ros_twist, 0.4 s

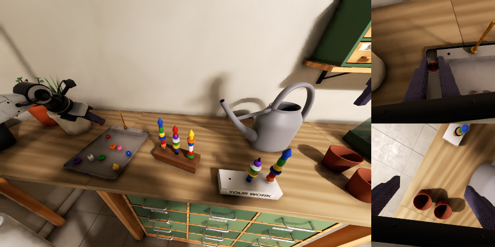R 392 -387 327, 0 0 -100, 94 34 0, 128. L 625 490 100, 61 -5 -79, -8 -100 0, 20. Base. Head 6 35. Camera 158 9 444, 81 9 -57, 10 -99 0

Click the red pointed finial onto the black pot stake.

right_twist: {linear: {x: 0.000, y: 0.000, z: 0.000}, angular: {x: 0.00, y: 0.00, z: 0.00}}
right_gripper: {position: 0.128}
left_twist: {linear: {x: -0.008, y: -0.028, z: 0.019}, angular: {x: 0.00, y: 0.00, z: -0.02}}
left_gripper: {position: 0.000}
cmd_vel: {linear: {x: 0.000, y: 0.000}, angular: {z: 0.000}}
head: {pan: 0.00, tilt: 0.00}
